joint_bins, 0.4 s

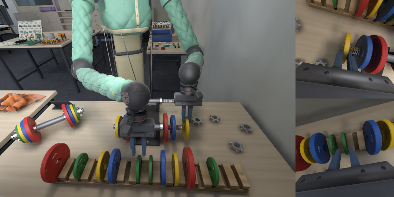R joints 37 12 -33 77 14 -88 46, 931 -130 925, 33 -10 -94, -31 -95 0, 25. L joints 29 21 -37 93 27 -85 18, 829 111 916, 32 -11 -94, -32 -95 0, 13. Torso joints 910. Base. Camera 1212 -159 1365, -78 19 -59, 26 96 -3

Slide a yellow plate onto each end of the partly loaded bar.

128 128 128 128 128 128 128 58 128 125 126 129 125 127 131 0 128 128 128 128
